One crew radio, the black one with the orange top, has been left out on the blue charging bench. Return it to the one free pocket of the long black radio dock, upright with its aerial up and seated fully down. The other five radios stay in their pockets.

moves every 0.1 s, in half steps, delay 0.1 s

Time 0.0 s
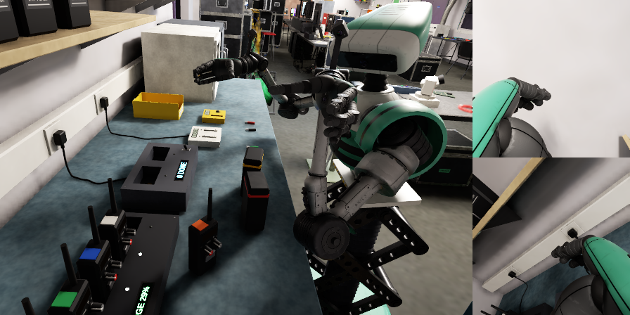C527 R486553494477514404403503523096t515488623i521606624m504606625r487607622l472604602e567602579 L525529361418501443443499582096t515512623i521394624m504394625r487393622l472396602e553610381

hold
R503492500e503488506 L503492500e492504526
R503476500e509464511 L506476500e483502571
R504458501500500503500e513442512 L504460501500500503500e484488600
R504448501e512434511 L504450501e488472604
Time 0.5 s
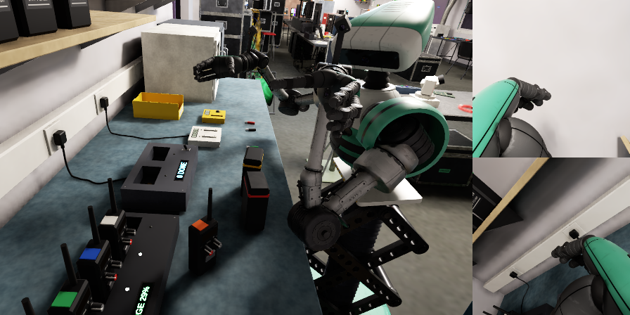C527 R486548494477514404403502523096t515488623i521606624m504606625r487607622l472604602e568595581 L525524360418500443443499582096t515512623i521394624m504394625r487393622l472396602e550609394

R503448500e509438505 L504450501e494464595
R500454500e509444503 L500454500e502462583
R497462500e511448502 L496462499e510462575
R497472500500500497500e513452504 L496470499e517466576
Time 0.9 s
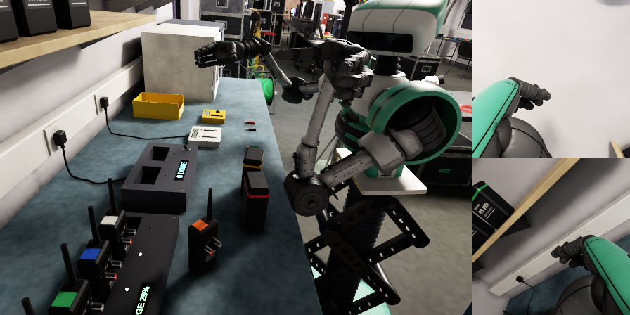C527 R486537494477514404403502523096t515488623i521606624m504606625r487607622l472604602e570582582 L525514361418500443443499582096t515512623i521394624m504394625r487393622l472396602e549600413

R497484500e514460505 L497482500e523474576
R497496500e510478504 Le516486556
Re503496500
hold
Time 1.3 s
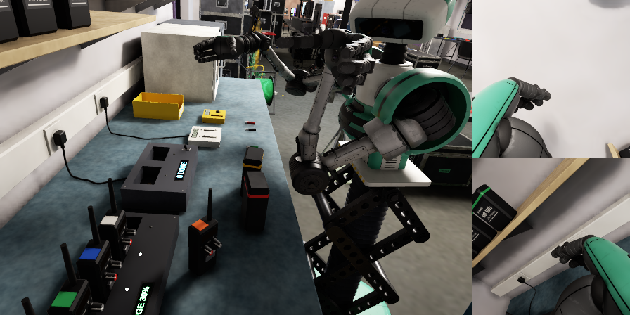C527 R486536494478514404403503523096t515488623i521606624m504606625r487607622l472604602e572577582 L525512361418500443443499582096t515512623i521394624m504394625r487393622l472396602e553597424

L497498497500500500500
L499498499
hold
Li501500500r500507501l500501501
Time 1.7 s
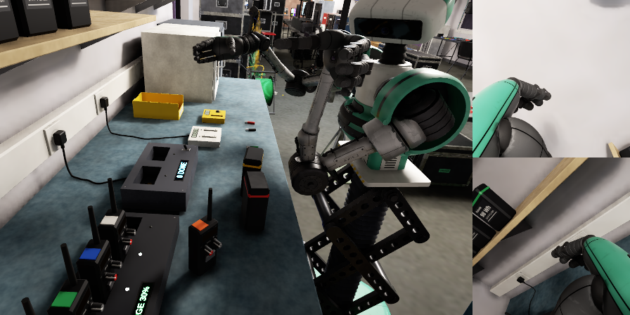C527 R485536494477514404403503523096t515488623i521606624m504606625r487607622l472604602e572577582 L525512361418500443443499582096t515512623i521394624m504394625r487393622l472396602e553597424

Li502500500m501500500r500533498l502518507
Lm502500500r502561474l505549500
Li502500500r502555453l507563474
Lr504531452l505544454
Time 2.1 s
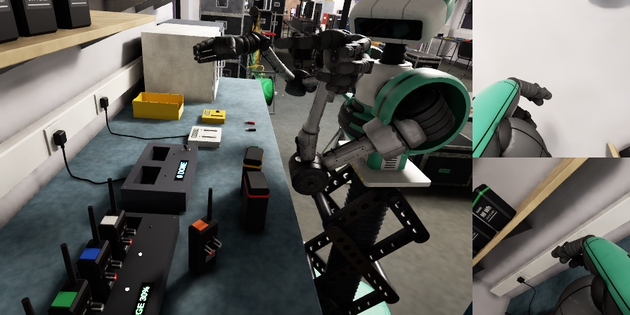C527 R485536494477514404403503523096t515488623i521606624m504606625r487607622l472604602e572577582 L525512361418500443443499582096t515512623i523395624m506394625r488453598l475445602e553597424

Lr502506471
Lr500501491l500500480
Lr500500494l501500494
L497502500501500496500t500495501i500508501m500505500l501500496
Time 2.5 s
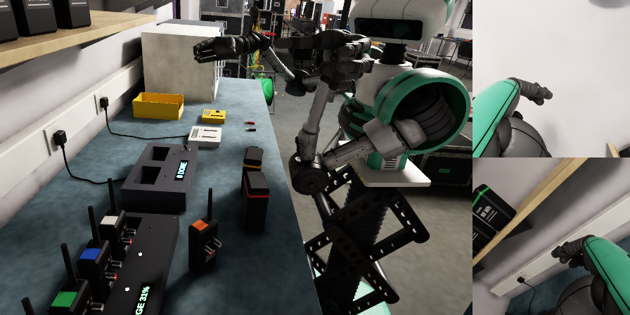C527 R486536494477514404403503523096t515488623i521606624m504606625r487607622l472604602e572577582 L525512361418500443443499582096t515512623i524395624m506394625r490460569l478461562e553597424

L490510502501504490500t500490501m500511500r500500497e498502493
L485518505502508486500t500492501i500507500m500511500e499506483
L479526505505512480500t500494500i500504500m500505500e500506473
L475532507506516476500t500497500i500502500e503506465
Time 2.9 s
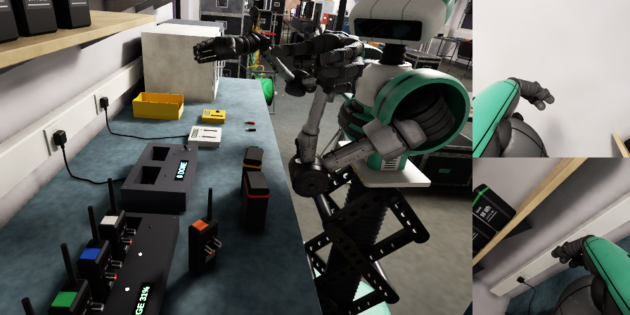C527 R485536494477514404403503523096t515488623i521606624m504606625r487607622l472604602e572578582 L521516362415510448448503585084t515503624i524404625m506405625r490460566l479461560e553598421

L472538507508518474500t500489501i500506501m500504500r500500498l500500498e505508453
L472542507506520473500t500499500i500501500m500501500r500501500l500499500e508508447
L471544508507520471500r500500501l500500501e508510450
L471546508507522471500r500500501l500500501e508506474
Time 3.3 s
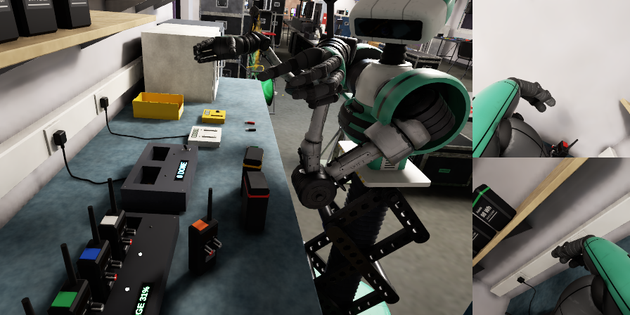C527 R486535494477514404403503523096t515488623i521606624m504606625r487607622l472604602e572577582 L515526364413530461461508592077t515499625i524407626m506406625r490460566l479461559e554600410

L472548507506522473500e507508498
L473550508506524473500
L473550508505524474500
L476550508505524474500
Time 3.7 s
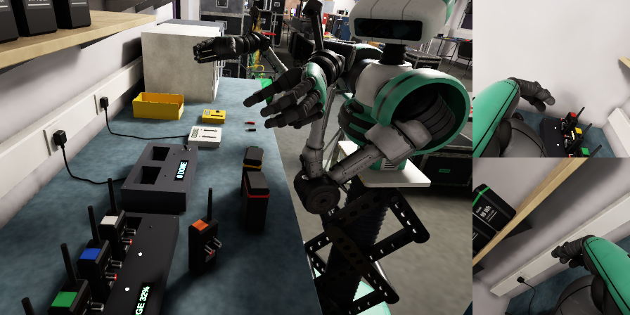C527 R486536494477514404403503523096t515488623i521606624m504606625r487607622l472604602e572577582 L508538366415548478480510597080t515500624i524406625m506405625r490460566l479461560e556602411

L478554506505524474500
L478554506505526477500
L478556506503526479500
L479556508502526477500e517514497
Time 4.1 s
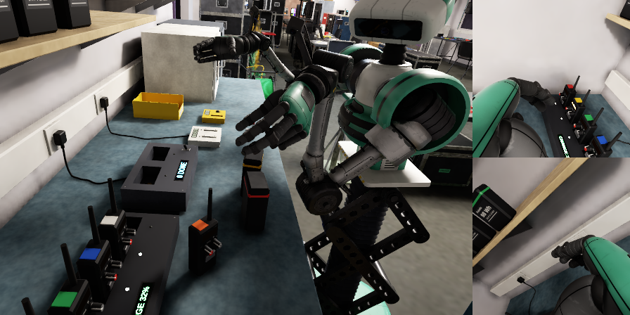C527 R486535494477514404403503523096t515488623i521606624m504606625r487607622l472604602e572577582 L503552369424565497503508600080t515500624i524406625m506405625r490460566l479461560e559604413

L479558508501526476500
L480558506502526477500
L482560508501528479500
L483560509499528480500e522518488
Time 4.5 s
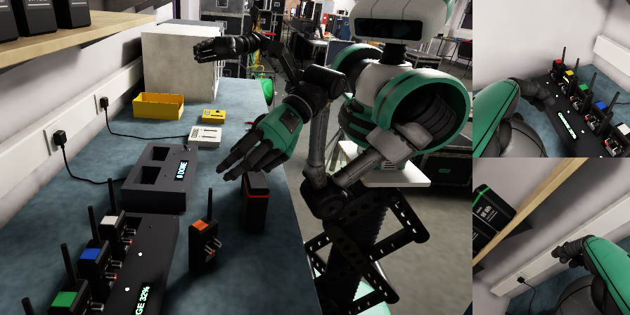C527 R486535494477514404403503523096t515488623i521606624m504606625r487607622l472604602e572577582 L500564371436576510523506597080t515500624i524406625m506405625r490460566l479461560e563607413

L483562509498528479500e530520465
L485560508499526480500e535518451
L489554506499524483500e534514452
L490544505498520485500e531512458
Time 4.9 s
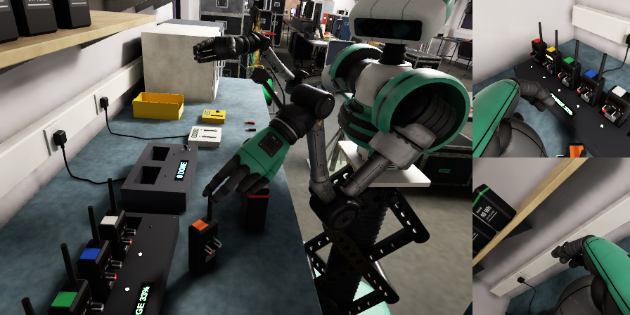C527 R486535494477514404403503523096t515488623i521606624m504606625r487607622l472604602e572577582 L497578373451584521542502591080t515500624i524406625m506405625r490460566l479461560e570612404

L492534506497516489500e525508461
L496522504498510493500e520504470
L499512501e511502485
hold
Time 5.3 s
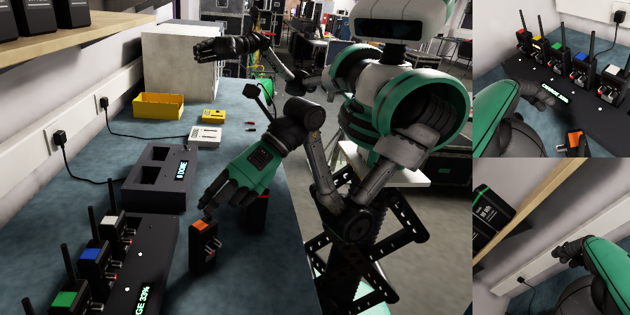C527 R486535494477514404403503523096t515488623i521606624m504606625r487607622l472604602e572577582 L496583374458588523549501587080t515500624i524406625m506405625r490460566l479461560e574613398

hold
L493516502499506499500
L485532505498510496500
L480546506497514494500e522510494
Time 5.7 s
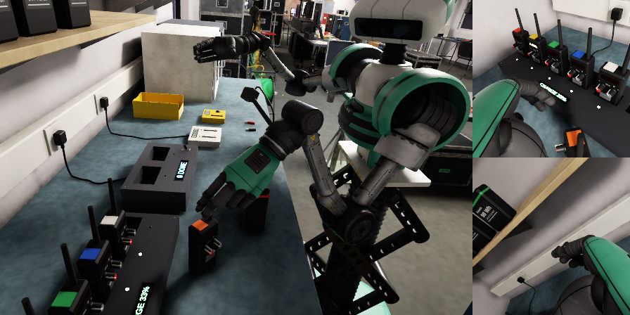C527 R486535494477514404403503523096t515488623i521606624m504606625r487607622l472604602e572577582 L494587374460588524552500585080t515500624i524406625m506405625r490460566l479461560e575613398

L480554506497518494500e534510475
L485560508497516494500e536512479
L486560509498512496500t500496500i500503500m500503500e530512498
L489554509i500502500m500502500
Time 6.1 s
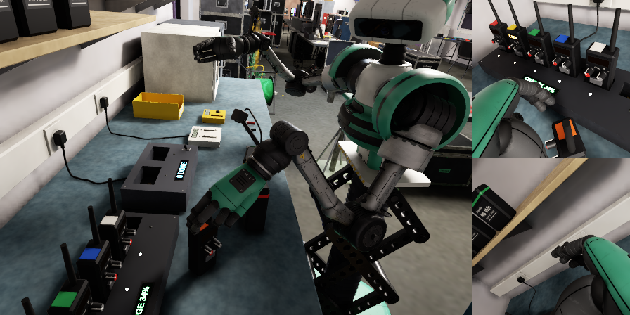C527 R486536494477514404403503523096t515488623i521606624m504606625r487607622l472604602e572577582 L490600376467591526562500579079t515500624i524406625m506406625r490460566l479461560e582616395

L492542509500502500500t500483501i499508501m500508500r500500498l500500498
L495532506t500498500i500501500m500501500r500499500l501500500
L496522504t500489500i500506500m500506500r500500499l501500499
L499512501t500507499i500499499m501499500r500500501l500500501
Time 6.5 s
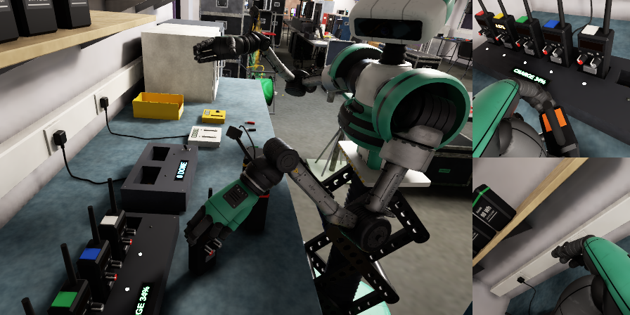C527 R486535494477514404403503523096t515488623i521606624m504606625r487607622l472604602e572577582 L489607377468591527563500578065t515491625i524411626m506411625r490460566l479461559e586618397

Li500499500
Lt500507500
Lt500496500i500504500m500503500
Lt500489500i500511500m500510500
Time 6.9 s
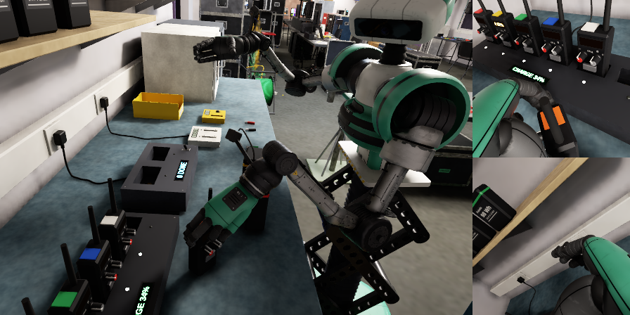C527 R486535494477514404403503523096t515488623i521606624m504606625r487607622l472604602e572577582 L489608377467591527563500578065t515493624i523413625m507412625r490460566l478461560e586618397

Lt500489500i500511500m500512500
Lt500492500i500503500m500504500r500500499l501500499
Lt501479497i499508499m499508498r500500497l501500498
Lt503464492i499514498m499514496l501500497
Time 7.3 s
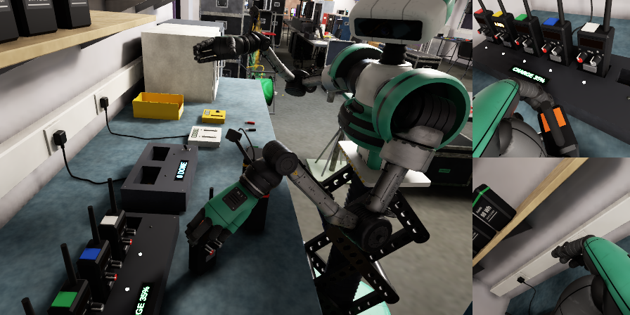C527 R486535494477514404403503523096t515488623i521606624m504606625r487607622l472604602e572577582 L489608377467591527563500578055t515487624i523417625m506417625r490460564l479461558e586618397

Lt503463491i499517498m499517496r500500497
Lt503462489i499522496m500521494r500500497l501500497
Lr500500497
Lt503464490i498521497m499520495r500500497l500500498
Lt502466492i498518498m499518496r500500497l500500498
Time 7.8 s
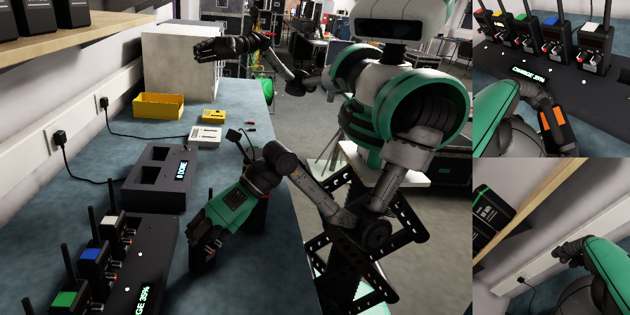C527 R486535494477514404403503523096t515488623i521606624m504606625r487607622l472604602e572577582 L489608377467591527563499578054t515486624i524418625m507417625r490460561l479461555e586618397

Lt502470493i498516498m499516496l500500498
Lt502473494i499514498m500514497r500499498l500499498
L500494500t501478496i499512499m500512498
L500482500t501479497r499499498l500499499
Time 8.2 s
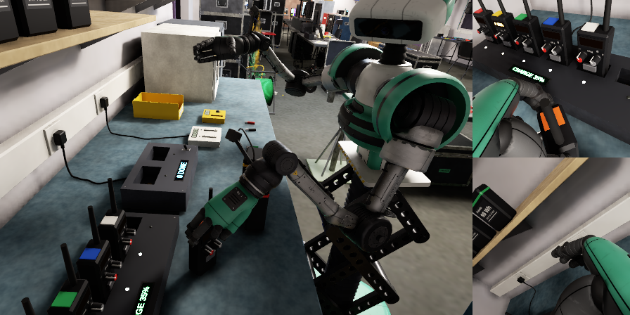C527 R486535494477514404403503523096t515488623i521606624m504606625r487607622l472604602e572577582 L489608377467591527563499578054t515487624i523418625m506417625r491460558l479460553e586618397

L500468500500498500500t501480497i500511499m500511498r499499499l500499499
L501454501t502479497
L500444503500494500500t502475496i499512499m500512498r500498499l500499499
L499438501500488500500t503471494i499514498m500514497
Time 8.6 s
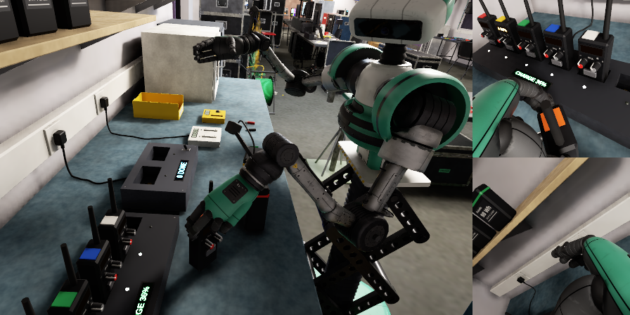C527 R485535494477514404403503523096t515488623i521606624m504606625r487607622l472604602e572577582 L489601378467591526561499579055t515488624i524418625m506418625r490459557l478459552e580615396

L499446501500484500500t503468493i499516498m499516497
L499462504500484500500
L499478504500488500500
hold
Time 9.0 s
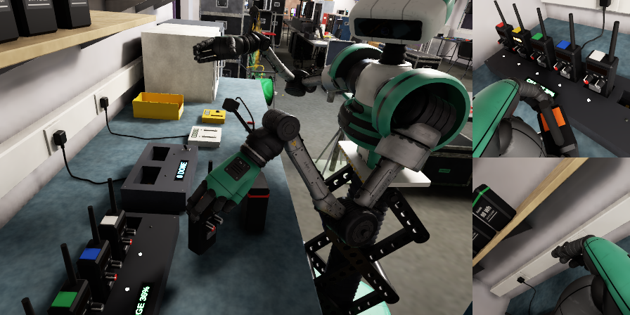C527 R485535494477514404403503523096t515488623i521606624m504606625r487607622l472604602e572577582 L488591378464591523552499585054t515487624i524418625m506418625r490457556l478458551e574612396

L501496499t503470493i499515498m500515496
Lt503471494m500514497
Lt503472495i499514499
L493490504500496500500t502473495i499513499m500513497
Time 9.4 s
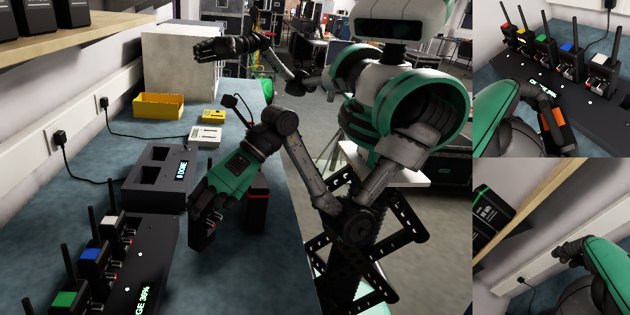C527 R485535494477514404403503523096t515488623i521606624m504606625r487607622l472604602e572577582 L488591378464591522551499586054t515487624i524418625m506418626r490457556l478458551e574612396

L479474511500490500500t502474495
L467466518500482500500t502475495
L458470524500474500500m499512497
L452480531500470500500i499512499
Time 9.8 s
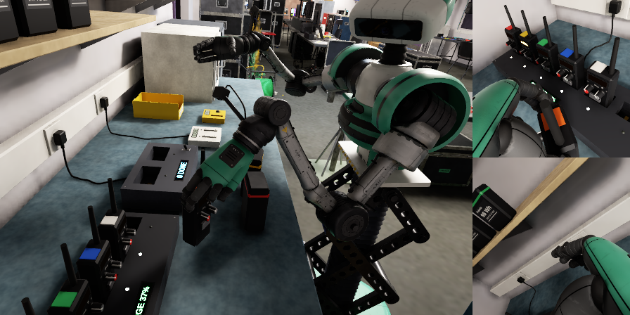C527 R485535494477514404403503523096t515488623i521606624m504606625r487607622l472604602e572577582 L483586380462591519542499591054t515487624i524418626m507418625r490457556l478458551e565607398

L446490534500466500500i499513498
L438500535499464501500t503474495m500513497
L429510535499464501500
L422516534500468500500
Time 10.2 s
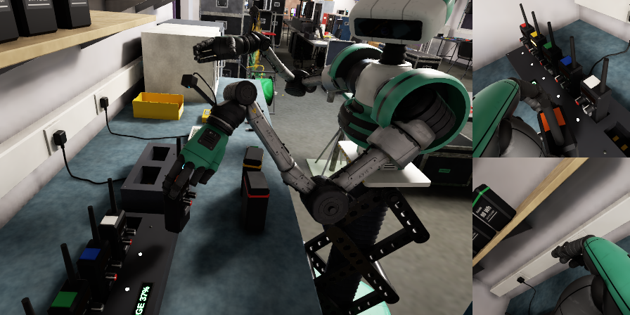C527 R486535494477514404403503523096t515488623i521606624m504606625r487607622l472604602e572577582 L468586388459591507514499599054t515487624i524418625m506418625r490457556l478458551e555599406

L416520531500472500500e452446534
L419520523500480500500e457444526
L427516514500490503500e465448520
L442510506500498503500
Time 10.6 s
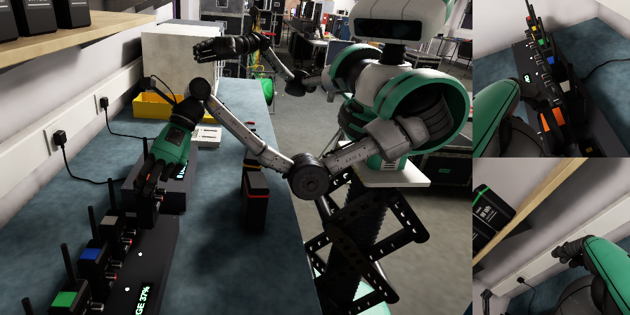C527 R485536494477514404403503523096t515488623i521606624m504606625r487607622l472604602e572577582 L452590393459591500499499600054t515487624i524418625m506418625r490457556l478458551e545587412

L459506503
L475502501
hold
hold
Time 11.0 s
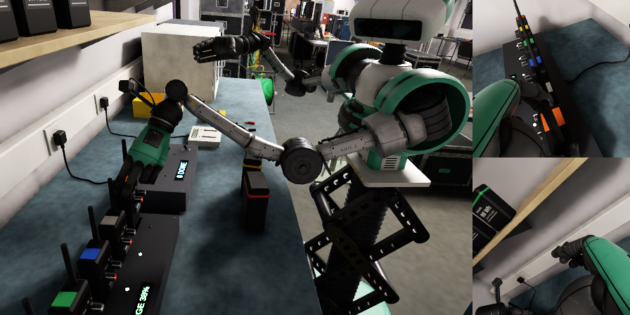C527 R485536494477514404403503523096t515488623i521606624m504606625r487607622l472604602e572577582 L443591394458591500499499600054t515487624i524418625m506418625r490457556l478458551e542582414

hold
L501498499
hold
L501502501
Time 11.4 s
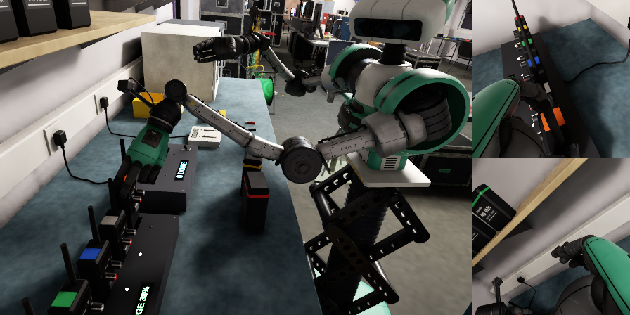C527 R485536494477514404403503523096t515488623i521606624m504606625r487607622l472604602e572577582 L443591393458591500499499600054t515487624i524418625m506418625r490457556l478458551e542582414

L504506504501502501500
L504512504
L501518501
L500526500
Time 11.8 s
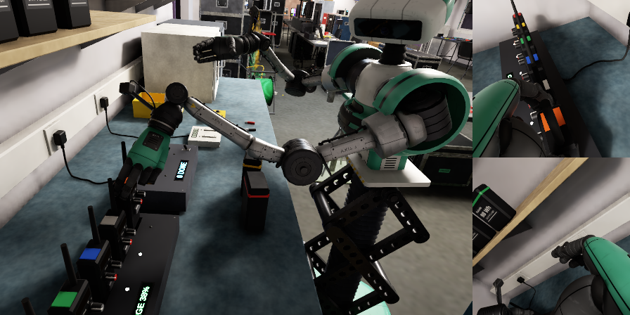C527 R485536494477514404403503523096t515488623i521606624m504606625r487607622l472604602e572577582 L444594394457590501500498600054t515487624i524418625m506418625r490457556l478458551e544584414

L500528500t501473495
L503526500
L503524500
L501518501
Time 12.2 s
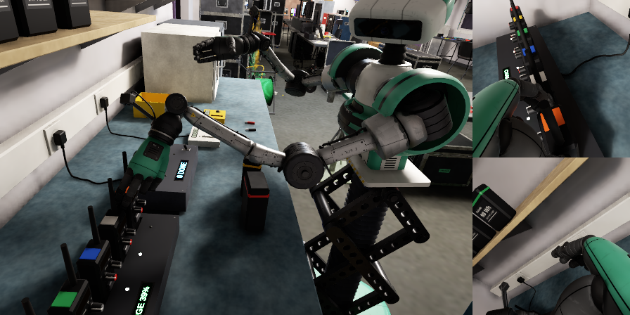C527 R485536494477514404403503523096t515488623i521606624m504606625r487607622l472604602e572577582 L444601394458591501500498600054t515487624i524418625m506418625r490457556l478458551e545587414

L501512501
L501506499501500499500
hold
hold
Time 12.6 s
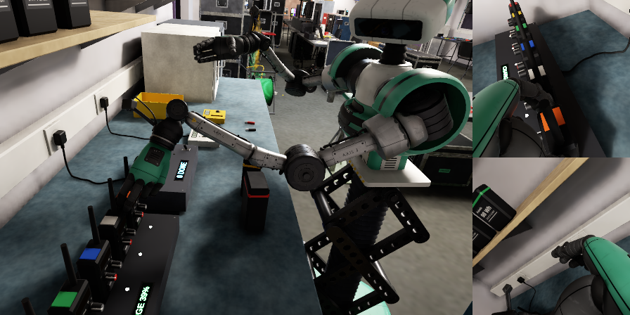C527 R486535494477514404403503523096t515488623i521606624m504606625r487607622l472604602e572577582 L444602394457590502500498600054t515487624i524418625m507418625r490457556l478458551e545587414

hold
R500500500 L500506500t501486499i499507500m500507499
Lt499500500i500500501m500501500
Lt500501500i500499500m500499500
Lt500501500i500498500m500498500
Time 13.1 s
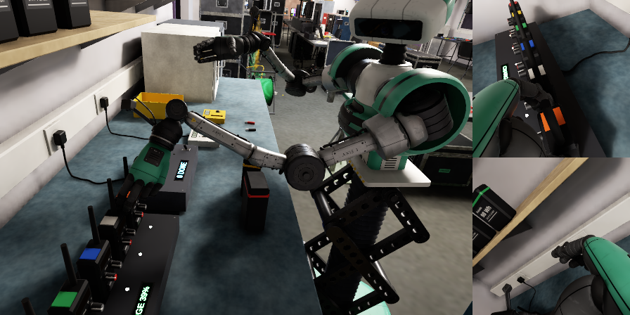C527 R486535494477514404403503523096t515488623i521606624m504606625r487607622l472604602e572577582 L444602394457590501500498600057t515489625i524417626m507417625r490457556l478458551e545587414

Lt500501500m500498500
Lt500502500i500497500m500497500
Lt500503500i500497500m500496500
Lm500496500
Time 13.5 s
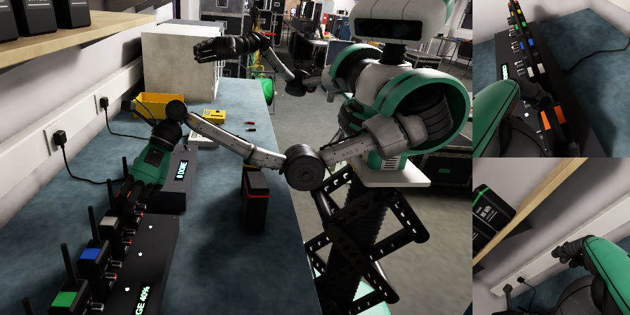C527 R486536494477514404403503523096t515488623i521606624m504606625r487607622l472604602e572577582 L444603394458591502500498600062t515491625i524414625m507414625r490457556l478458551e545587414

L503498500t500504500i500498500m499495500r500501502l500501503
L506496503i500499500m499495500r500502506
L511494502t500501500l501502506
L521490501500500503500r500501503
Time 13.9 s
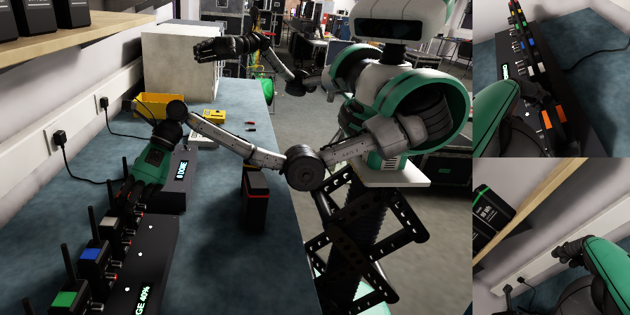C527 R486536494477514404403503523096t515488623i521606624m504606625r487607622l472604602e572577582 L445603394458591502500498600069t515494625i524412626m506409625r490459560l478459554e546588414

L533486500499500504500t500501500i500499500m500497500r500500502l500500503
L544480500500500506500m500500499r500500502l500500502
L557476498500500506500t500507500i500493500m500496500l500500502
L568472498500500506500t500509500i500491500m500495500r500500502
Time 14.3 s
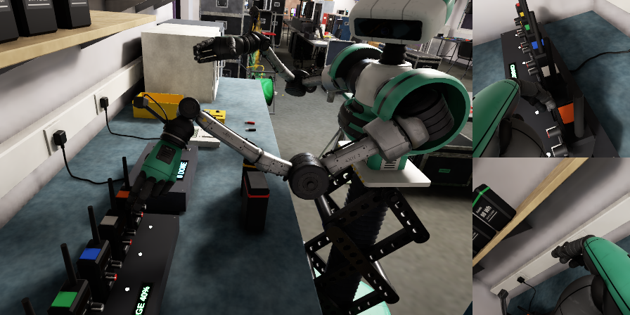C527 R486536494478514404403503523096t515488623i521606624m504606625r487607622l472604602e572577582 L452599394455589502500498600071t515495625i524411626m506407625r490459563l478460558e552597413

L571470500500500506500r500500502
L568472500500500506500m500498500e535534486
L558476499500500506500
L547480500502500504500r500500501
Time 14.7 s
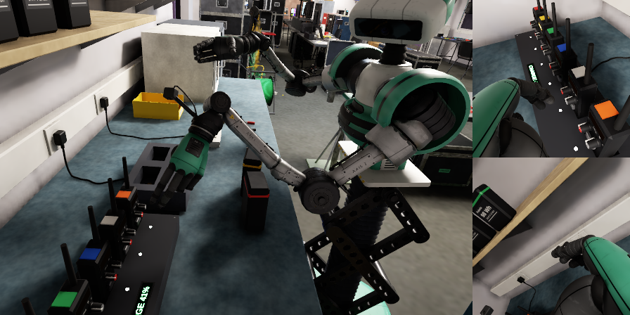C527 R486535494478514404403503523096t515488623i521606624m504606625r487607622l472604602e572577582 L468592394449586502500498600086t515504625i524403626m506402625r490459565l478461559e559604410

L533486500500500503500
L514494499
hold
hold
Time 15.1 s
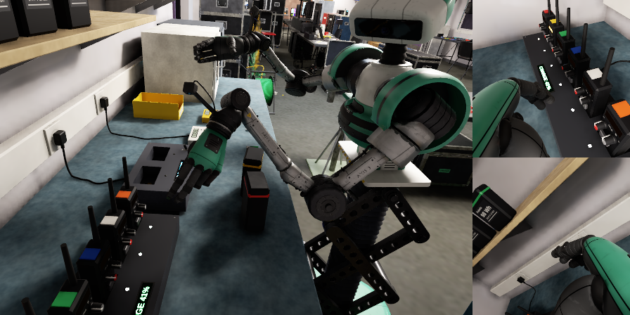C527 R486536494477514404403503523096t515488623i521606624m504606625r487607622l472604602e572577582 L473590394448586502500498600086t515504625i524403626m506402625r490459566l478461559e561606410

L500500500
hold
hold
hold
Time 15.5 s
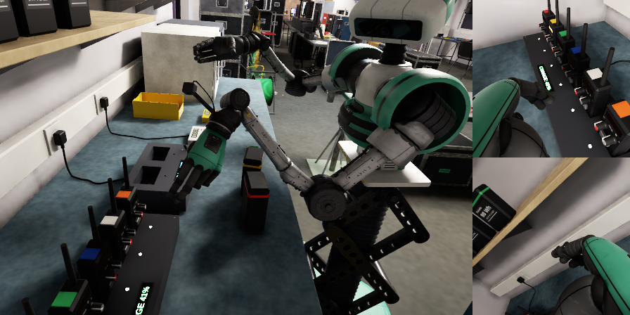C527 R486536494477514404403503523096t515488623i521606624m504606625r487607622l472604602e572577582 L473591394448586502500498600086t515504625i524403626m506402625r490459566l478461559e561606410

hold
hold
hold
hold
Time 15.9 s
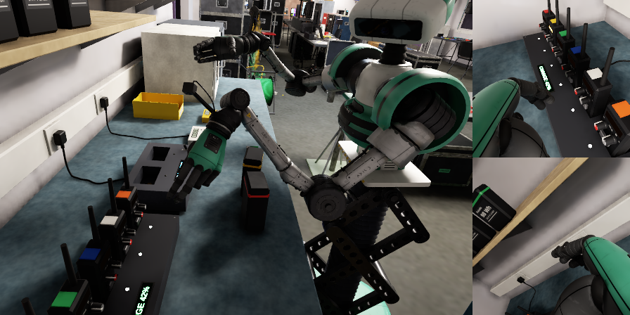C527 R486536494477514404403503523096t515488623i521606624m504606625r487607622l472604602e572577582 L472591394448586502500498600086t515504625i524403626m506402625r490459566l478461559e561606410

hold
hold
hold
hold
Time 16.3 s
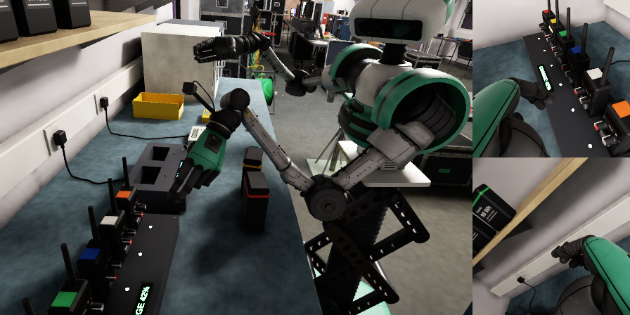C527 R486536494477514404403503523096t515488623i521606624m504606625r487607622l472604602e572577582 L472591394448586502500498600086t515504625i524403626m506402625r490459566l478461559e561606410

done
